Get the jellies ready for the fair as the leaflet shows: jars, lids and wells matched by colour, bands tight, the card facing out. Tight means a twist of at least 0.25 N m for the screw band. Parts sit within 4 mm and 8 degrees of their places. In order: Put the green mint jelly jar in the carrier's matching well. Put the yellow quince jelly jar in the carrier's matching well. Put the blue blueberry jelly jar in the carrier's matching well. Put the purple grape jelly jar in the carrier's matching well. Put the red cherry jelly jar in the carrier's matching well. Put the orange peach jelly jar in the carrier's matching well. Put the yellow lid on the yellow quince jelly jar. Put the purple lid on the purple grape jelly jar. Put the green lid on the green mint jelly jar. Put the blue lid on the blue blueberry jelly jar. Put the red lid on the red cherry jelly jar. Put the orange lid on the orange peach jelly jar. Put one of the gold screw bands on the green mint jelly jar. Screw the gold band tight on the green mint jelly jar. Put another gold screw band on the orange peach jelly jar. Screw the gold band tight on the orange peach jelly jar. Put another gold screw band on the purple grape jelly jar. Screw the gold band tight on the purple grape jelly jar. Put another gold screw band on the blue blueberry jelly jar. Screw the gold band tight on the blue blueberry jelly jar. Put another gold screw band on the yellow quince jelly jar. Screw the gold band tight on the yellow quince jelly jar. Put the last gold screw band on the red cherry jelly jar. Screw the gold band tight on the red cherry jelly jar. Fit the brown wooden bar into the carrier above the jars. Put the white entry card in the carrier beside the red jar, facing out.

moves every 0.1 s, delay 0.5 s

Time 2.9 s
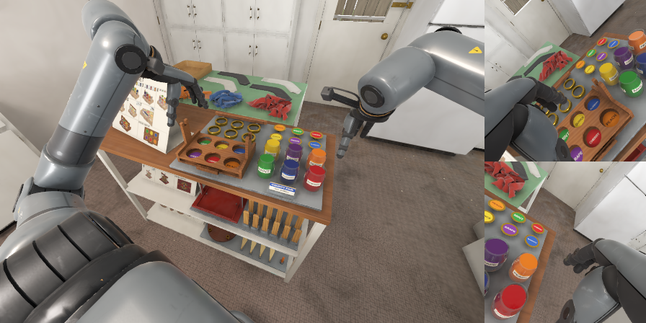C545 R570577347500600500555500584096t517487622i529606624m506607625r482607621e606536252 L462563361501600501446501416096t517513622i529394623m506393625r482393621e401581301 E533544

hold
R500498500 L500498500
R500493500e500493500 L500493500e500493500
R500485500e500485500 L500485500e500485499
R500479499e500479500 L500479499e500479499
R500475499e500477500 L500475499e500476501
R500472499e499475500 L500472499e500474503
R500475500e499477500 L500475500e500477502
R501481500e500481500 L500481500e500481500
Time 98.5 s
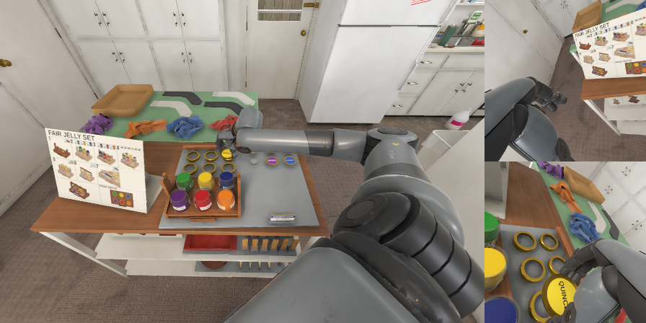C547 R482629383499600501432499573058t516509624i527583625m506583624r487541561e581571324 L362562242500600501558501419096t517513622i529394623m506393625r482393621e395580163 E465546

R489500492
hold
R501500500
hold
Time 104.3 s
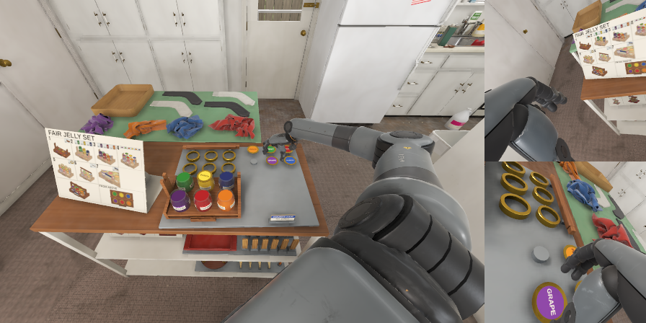C547 R537655409498600501420498560073t516502624i528591625m506591624r487540566e586571321 L362562242500600501558501419096t517513622i529394623m506393625r482393621e395580163 E465546

R500510500501500499500
R500505500
hold
hold
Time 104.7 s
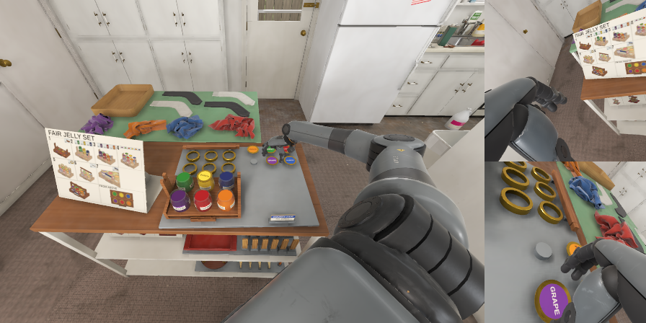C547 R536659410499600501420499559073t516502624i528591625m506591624r487540566e584574321 L362562242500600501558501419096t517513622i529394623m506393625r482393621e395580163 E465546

hold
Rt500505500i500495500m500495500
Rt500510500i499490500
Rt500504500i500496500m500495500
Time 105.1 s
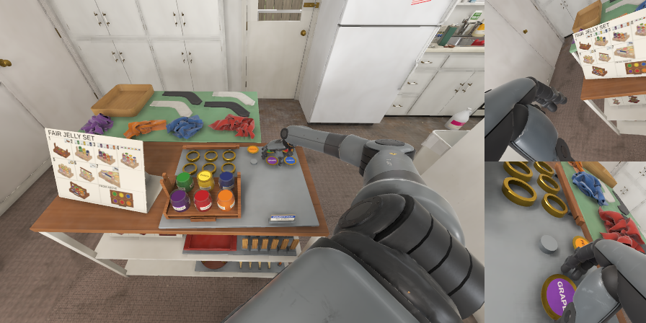C547 R536664410500600501420499559073t516502624i528591625m506591624r487540566e582577322 L362562242500600501558501419096t517513622i529394623m506393625r482393621e395580163 E465546

Rt500503500i500496500m500495500
Rt500499500i500501500m500499500
Rt501503500i500498500m500499500r500500499
Rt501504500r500500497
Ri500498500m500499500
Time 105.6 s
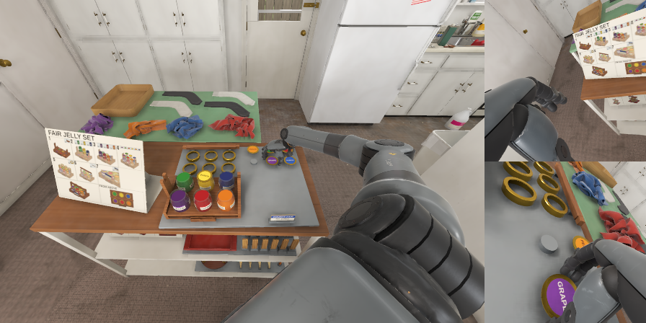C547 R536664410500600501420499559061t516508624i527584625m506587624r487540566e581577322 L362562242500600501558501419096t517513622i529394623m506393625r482393621e395580163 E465546

Rt500504500i500497500m500498500r500500497
Rr500500497
Rr500501498
Rt500504500m500498500r500501498
hold
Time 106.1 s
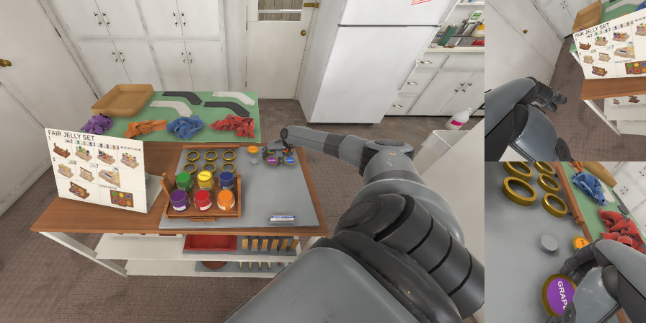C547 R536664410500600501420499560060t517509624i527584625m506585624r487540565e581577322 L362562242500600501558501419096t517513622i529394623m506393625r482393621e395580163 E465546

hold
hold
hold
hold
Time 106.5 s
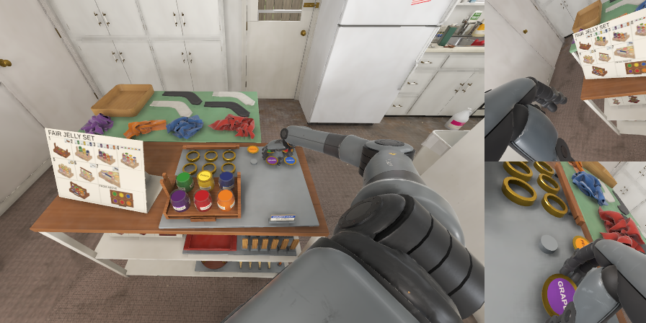C547 R536664410500600501420499560059t517509624i527584625m506584625r487541561e582577322 L362562242500600501558501419096t517513622i529394623m506393625r482393621e395580163 E465546

R500489499
R499477499500501500500
R495464497500502500500
R490456493500504500500e516463497
R483453489500505501500e515460496
R476457484500506501500e512467495
R468464479500506500500e510473493
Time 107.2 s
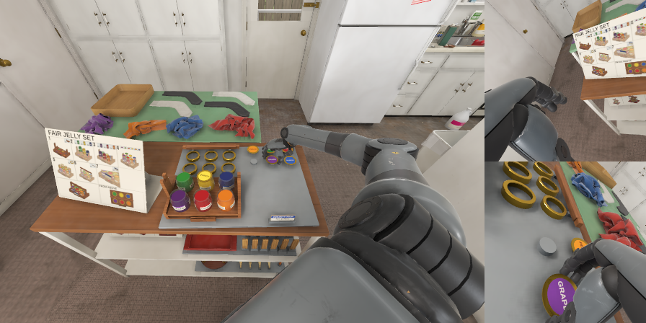C547 R536661410500600501420499560059t516509624i527584625m506584625r487541560e582576321 L362562242500600501558501419096t517513622i529394623m506393625r482393621e395580163 E465546

R463471475499506500500e506479496
R460479473499506501500e503491498
R458484473500507501500e500500500
R457491471500507501500
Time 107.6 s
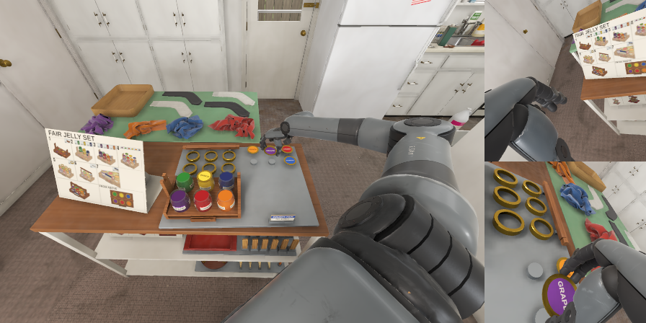C547 R530643406500600502424499565059t516509624i527584625m506584625r487541560e589562320 L362562242500600501558501419096t517513622i529394623m506393625r482393621e395580163 E465546

R456494471500506501500
R456498471500506501500
R456499470500506500500
R456499470500506500500
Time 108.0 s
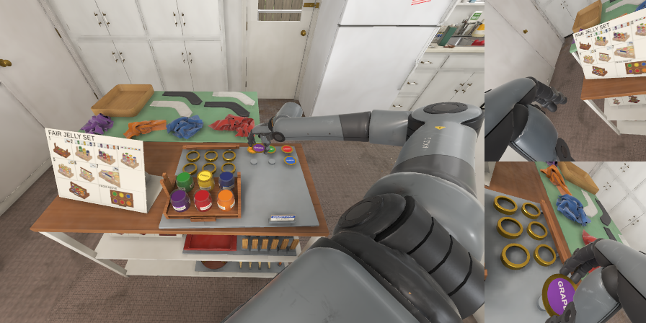C547 R514631395500600501430499571059t516509624i527584625m506584625r487541560e592553318 L362562242500600501558501419096t517513622i529394623m506393625r482393621e395580163 E465546

R456500470500506501500
R456500470500506501500
R457500470500506500500
R456500470500506500500e464524512
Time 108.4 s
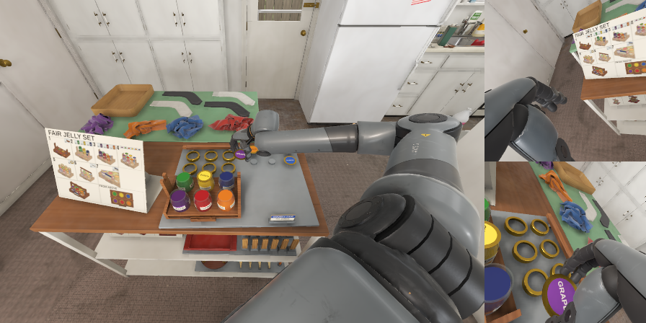C547 R495629382499600502437498578058t516509624i527584625m506584625r487541560e590560320 L362562242500600501558501419096t517513622i529394623m506393625r482393621e395580163 E465546

R456500470500505500500e461523510
R456499470500505500500e457523508
R457500470499506500500
R457500471500506500500
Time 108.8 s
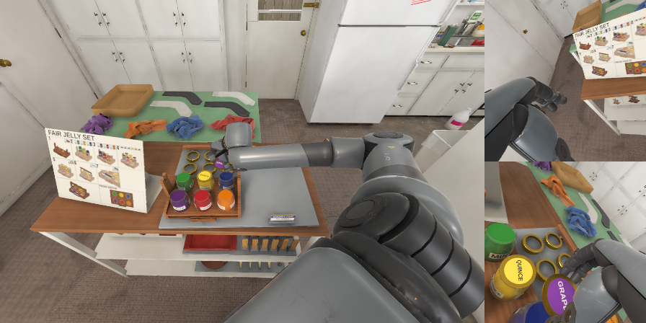C547 R476629369499600502445498584058t516509624i527584625m506584625r487541560e580573324 L362562242500600501558501419096t517513622i529394623m506393625r482393621e395580163 E465546

R459500472500505500500
R468500477500504500500
R477500483500503500500
R489500492
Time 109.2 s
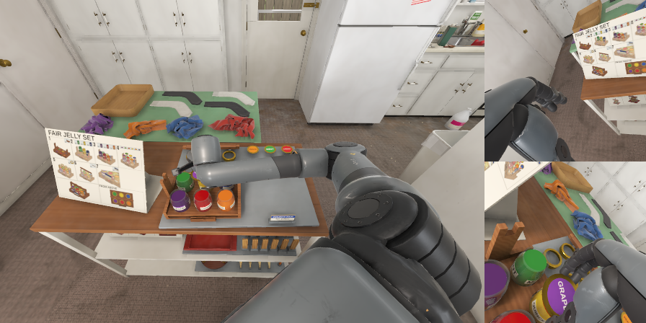C547 R457629355499600501453498588058t516509624i527584625m506584625r487541560e563584328 L362562242500600501558501419096t517513622i529394623m506393625r482393621e395580163 E465546

R497500498
R500500500500500501500
hold
R500501500500500500500
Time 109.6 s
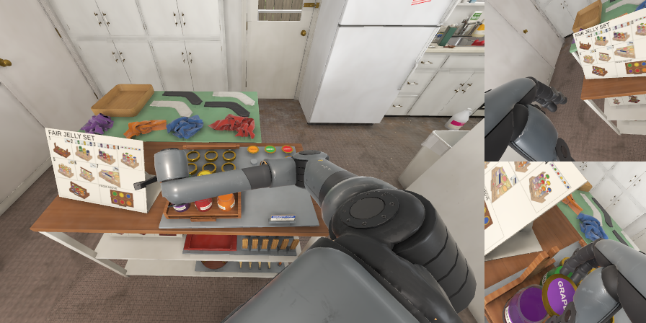C547 R442629344500600501459499591058t516509624i527584625m506584625r487541560e544592328 L362562242500600501558501419096t517513622i529394623m506393625r482393621e395580163 E465546

R500509501500500499500e499499501
R499519501500500498500e498501499
R499527502500500498500e497505496
R500530501500500497500e496507495
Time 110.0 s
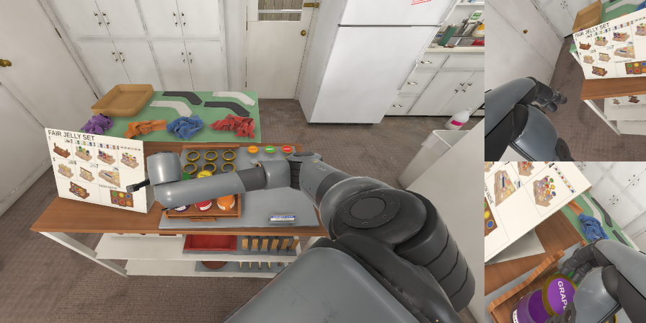C547 R439629343499600501460498592058t516509624i527584625m506584625r487541560e540592327 L362562242500600501558501419096t517513622i529394623m506393625r482393621e395580163 E465546

R501524500
R500513500
R500506500
hold
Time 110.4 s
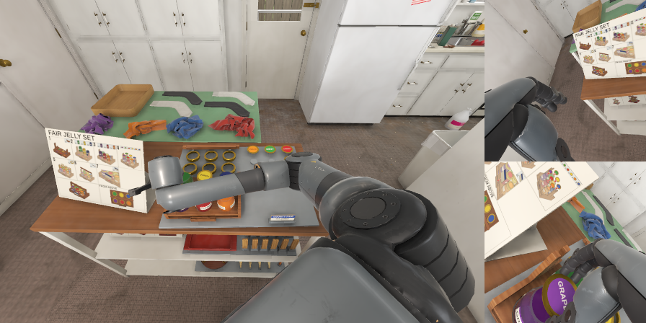C547 R439635344501600501460499592058t516509624i527584625m506584625r487541560e540593327 L362562242500600501558501419096t517513622i529394623m506393625r482393621e395580163 E465546

hold
R500500500500500499500t500503500
Rt500501500i500499500m500499500
Rt500499500i500501500m500501500
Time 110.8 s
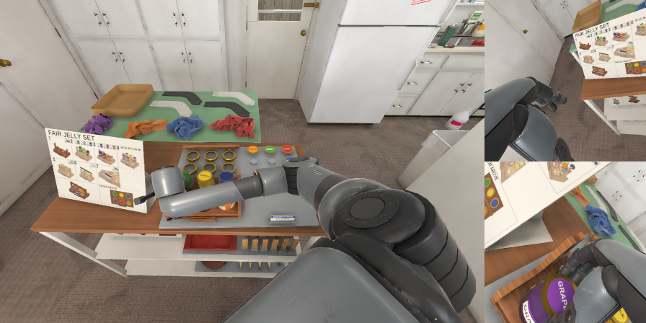C547 R439644344503600501460500592058t516509624i527584625m506584625r487541560e539595326 L362562242500600501558501419096t517513622i529394623m506393625r482393621e395580163 E465546

Rt500499500i500502500m500502500
Rt500498500i500503500m500503500
Rt500497500i500503500m500503500
Rt500494500i501505500m500506500r500500501
Rr500499504
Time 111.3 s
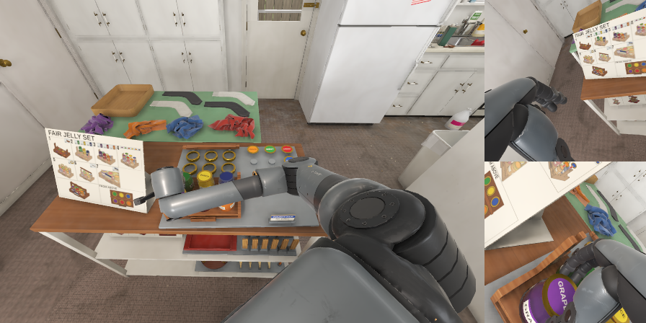C547 R439644344504600501460500592059t516509624i527584625m506584625r487541560e538595325 L362562242500600501558501419096t517513622i529394623m506393625r482393621e395580163 E465546

Ri500503500m500503500r500499505
Rr500499504
hold
R500499500r500500502
R501497500t501500500r500500501
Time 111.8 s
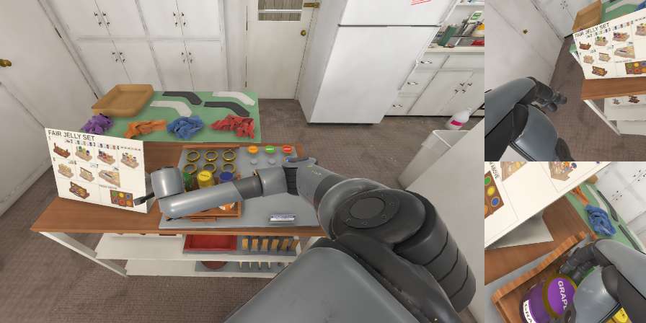C547 R439644344504600501460500592069t516504624i527589625m506590625r487541561e538595325 L362562242500600501558501419096t517513622i529394623m506393625r482393621e395580163 E465546

R503488502
R507480506
R518478517500501500500
R531480528500503500500e529486508
R538488534500503501500e536485505
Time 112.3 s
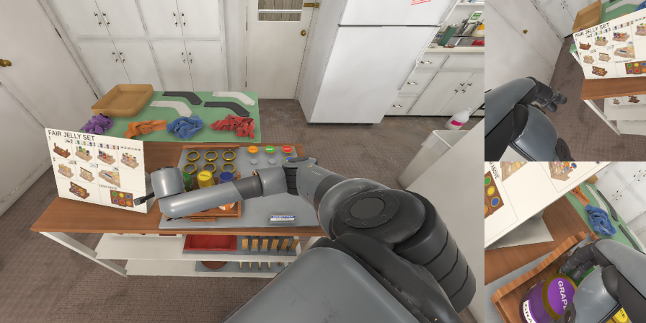C547 R439644344504600501460500592073t516502624i528591625m506592625r487540566e538595326 L362562242500600501558501419096t517513622i529394623m506393625r482393621e395580163 E465546

R541496536500503501500e538486501
R542500537500503500500
R542501537500503500500
R542501537500503500500
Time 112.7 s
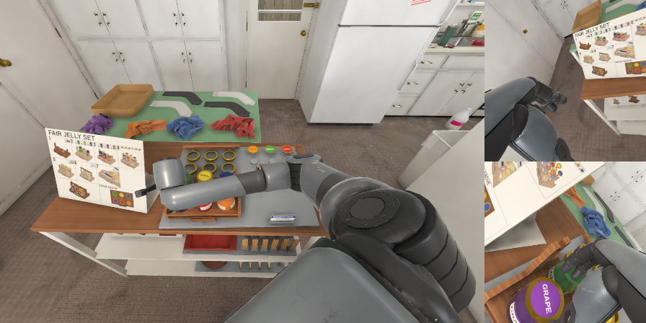C547 R443636348504600502461500592073t517502624i528591625m506592625r487540566e543593327 L362562242500600501558501419096t517513622i529394623m506393625r482393621e395580163 E465546

R542500537500503500500
R542500538500503500500e527482496
R541500537500503500500e524481496
R542500538501504500500e521483495
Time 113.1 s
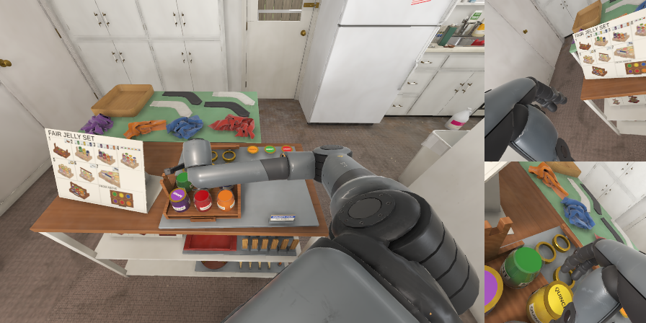C547 R460633363503600502465500594073t517502624i528591625m506592625r487540566e558587328 L361562242500600501558501419096t517513622i529394623m506393625r482393621e395580163 E465546

R541500537501504501500
R541500537500503501500
R542501536500503500500
R542501537500503500500
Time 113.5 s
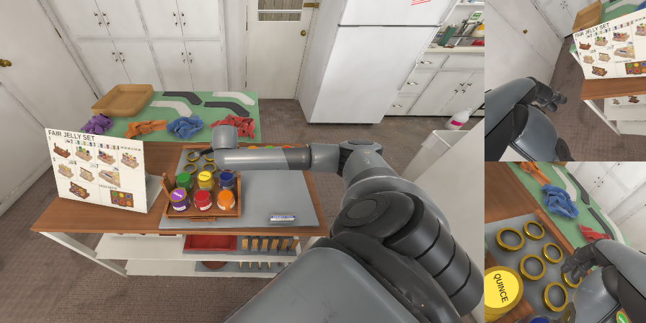C547 R478634379503600501469500595073t517502624i528591625m506592625r487540566e571580327 L362562242500600501558501419096t517513622i529394623m506393625r482393621e395580163 E465546

R541502537500503500500
R541504536501503500500
R541507536501503500500e500496501
R540512535500503500500
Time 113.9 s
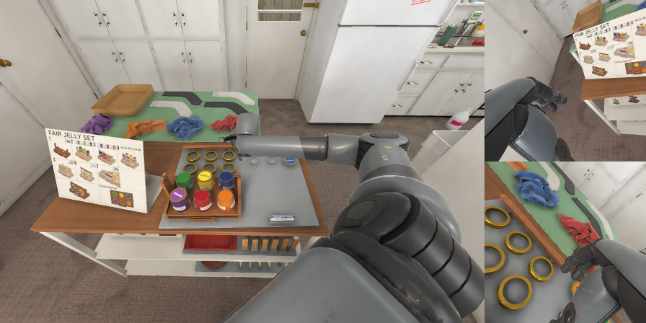C547 R496634396502600501474499597073t517502624i528591625m506592625r487540566e579574325 L362562242500600501558501419096t517513622i529394623m506393625r482393621e395580163 E465546

R539517534500504501500
R534527530501503501500
R527534524501503500500
R516533514
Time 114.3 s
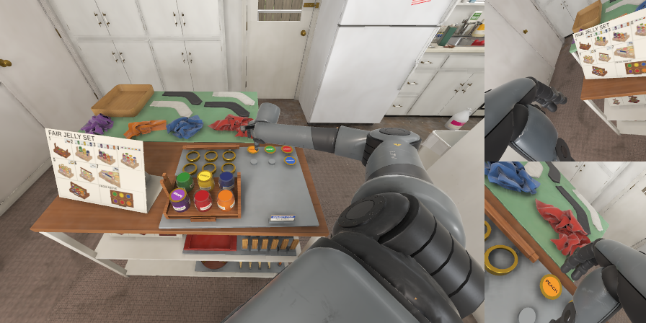C547 R514635412502600501478499598073t517502624i528591625m506592625r487540566e582571324 L362562242500600501558501419096t517513622i529394623m506393625r482393621e395580163 E465546

R507527506501502500500
R501515501
R500505500
hold
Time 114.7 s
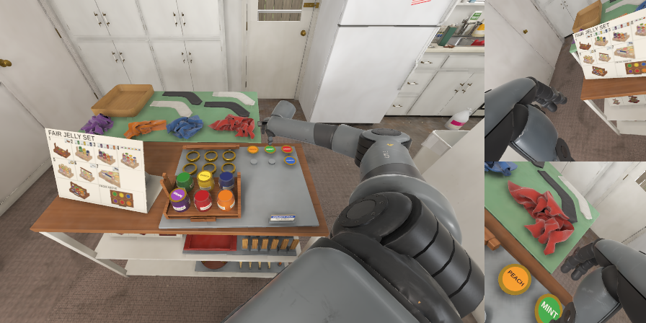C547 R531642427500600501483499599073t517502624i528591625m506592625r487540566e578574326 L362562242500600501558501419096t517513622i529394623m506393625r482393621e395580163 E465546

hold
R499508500
R499515500
R499520499
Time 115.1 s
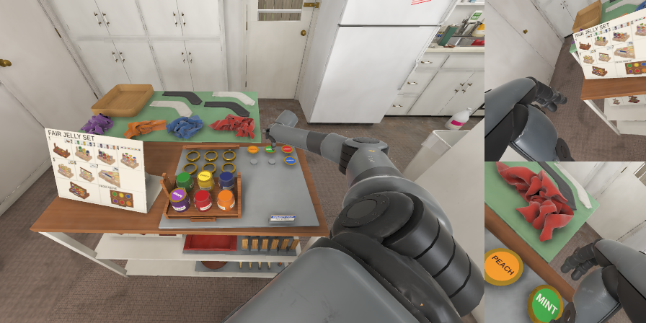C547 R535653432500600501486499599073t517502624i528591625m506592625r487540566e572580326 L362562242500600501558501419096t517513622i529394623m506393625r482393621e395580163 E465546

R500521499
R501518500
R500512500500499500500
R500506500
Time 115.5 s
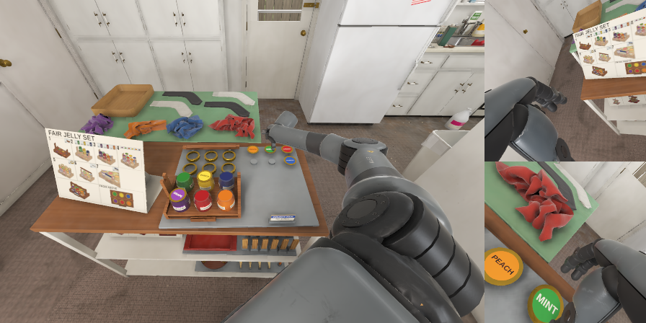C547 R535655432500600502486498599073t517502624i528591625m506592625r487540566e571581327 L362562242500600501558501419096t517513622i529394623m506393625r482393621e395580163 E465546

R501502500
hold
hold
Rt500502500i500499500m500497500
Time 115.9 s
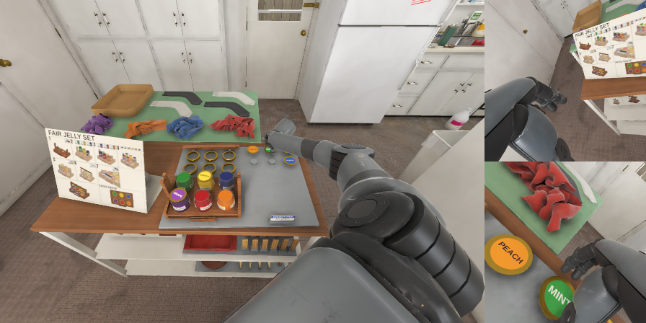C547 R536663432500600502486498599073t517502624i528591625m506592625r487540566e566585326 L362562242500600501558501419096t517513622i529394623m506393625r482393621e395580163 E465546

Rt500508500i499493500m500492500
Rt500510500i499491500m500495500
Rt500504500i500497500m500495500
Rt500503500i500497500m500496500
Rt500501500i500499500m500499500
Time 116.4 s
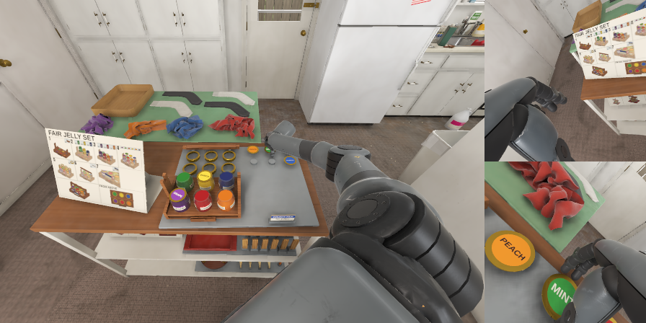C547 R535665432500600502485498599073t517502624i528591625m506591625r487540566e565586327 L362562242500600501558501419096t517513622i529394623m506393625r482393621e395580163 E465546

Rt500504500m500499500r500500498
Rt500505500i500498500m500498500r500500497
Rr500500497
Rr500500497
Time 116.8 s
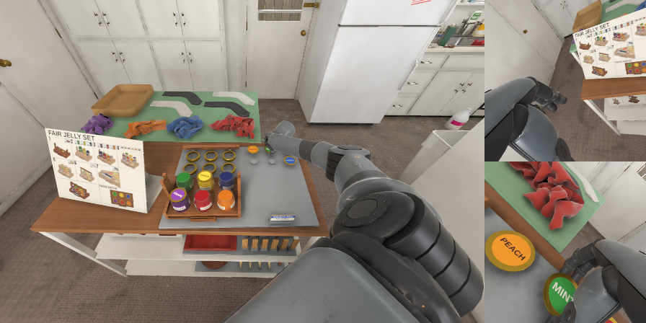C547 R535665432500600502485498599059t517509624i527584625m506585625r487540566e565586327 L362562242500600501558501419096t517513622i529394623m506393625r482393621e395580163 E465546

Ri500497500m500498500
Rr500501498
Ri500496500
Rt500504500r500501499
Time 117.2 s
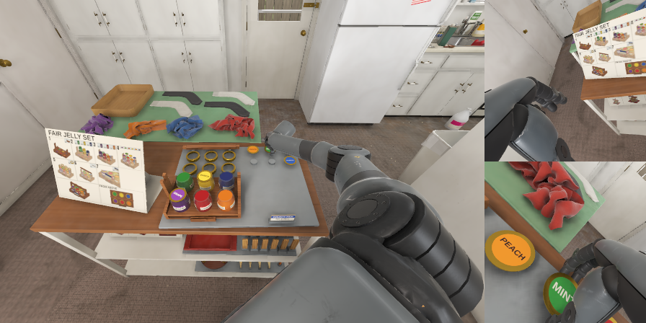C547 R535665432500600502485498599057t517511624i527584625m506584625r487540564e565586327 L362562242500600501558501419096t517513622i529394623m506393625r482393621e395580163 E465546

Rm500499499
Rt500504499m500498499
Ri500498500m500498500
Rr500500501
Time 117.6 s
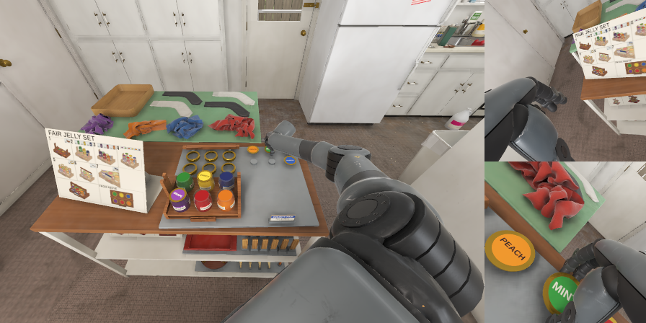C547 R535665432500600502485498599055t517511624i527583625m506581625r487541561e565586327 L362562242500600501558501419096t517513622i529394623m506393625r482393621e395580163 E465546

Rt500501500
Rr500499502
Rt500500501i500499500
Rt500501500r500500499
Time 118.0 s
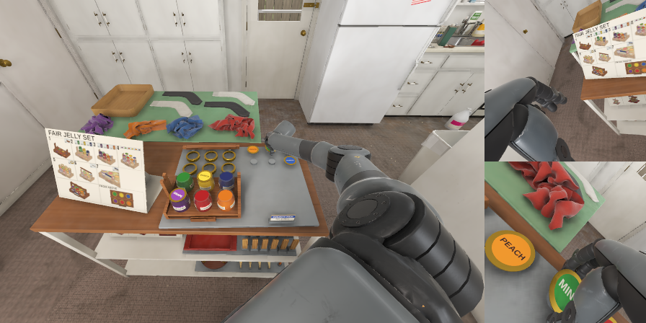C547 R535665432500600502485498599050t517514623i527581625m506580624r487541561e565586327 L362562242500600501558501419096t517513622i529394623m506393625r482393621e395580163 E465546

Rt500500499i500501500m500501500
Rt500499499i500502500m500502500
Rt500498500i500503500m500503500
Rt500497500i500503500m500503500
Rt500494500i501505500m500506500r500500501
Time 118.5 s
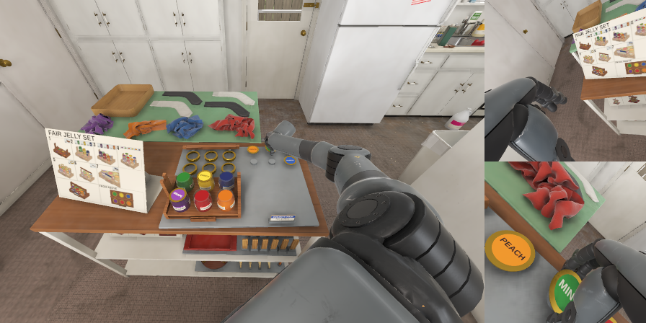C547 R535665432500600502485498599050t516513624i527580625m506579625r487541563e565586327 L362562242500600501558501419096t517513622i529394623m506393625r482393621e395580163 E465546

Rt500491500i501509500m500510500r500500503
Ri501507500r500499504
Rr500499504
hold
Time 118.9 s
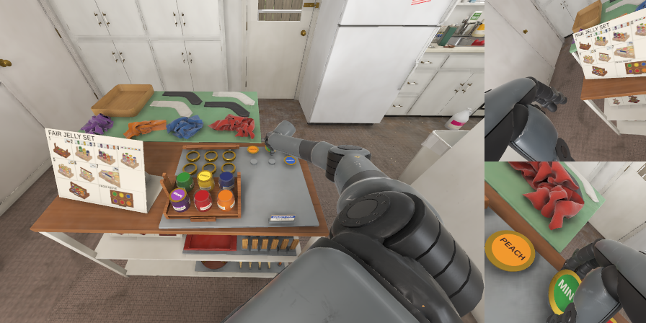C547 R535665432500600502485498599054t516512623i527583625m506581625r487541561e565586327 L362562242500600501558501419096t517513622i529394623m506393625r482393621e395580163 E465546

hold
R500499500r500500501
R500497500
R500494500
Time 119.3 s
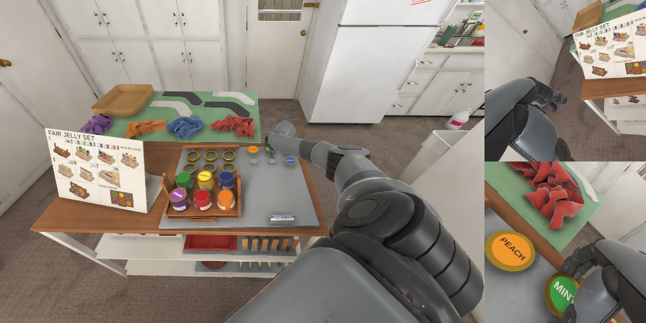C547 R535665432500600502485498599071t516504623i528591625m506591625r487540564e565586327 L362562242500600501558501419096t517513622i529394623m506393625r482393621e395580163 E465546

R500488500
R500482500
R500479500
R500480500e510487502
R500488500
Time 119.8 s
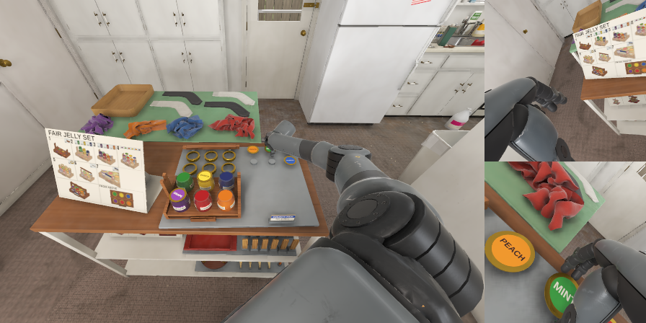C547 R535664432500600502485498599073t516502623i528591625m506591625r487540567e566585327 L362562242500600501558501419096t517513622i529394623m506393625r482393621e395580163 E465546

hold
hold
hold
R500506501
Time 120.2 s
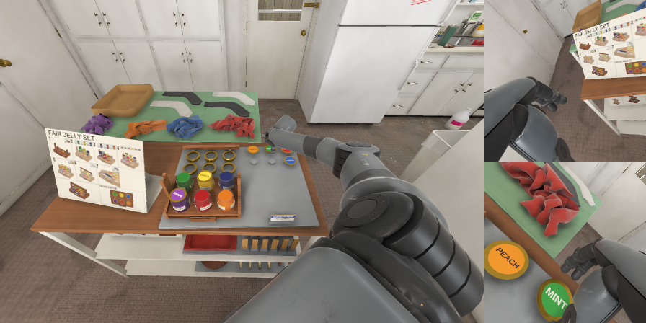C547 R535658432500600502485498599073t516502623i528591625m506591625r487540567e570582326 L362562242500600501558501419096t517513622i529394623m506393625r482393621e395580163 E465546

R501513502
R501518503
R500519502
R500516501
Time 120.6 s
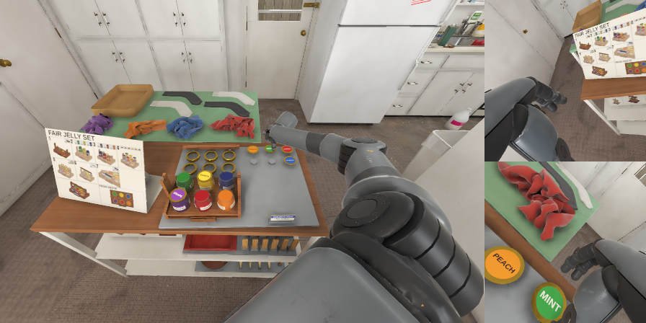C547 R536654432500600502485498599073t516502623i528591625m506591625r487540567e571580327 L362562242500600501558501419096t517513622i529394623m506393625r482393621e395580163 E465546

R500511501500501500500
R500505500
R500501499500500500500
hold
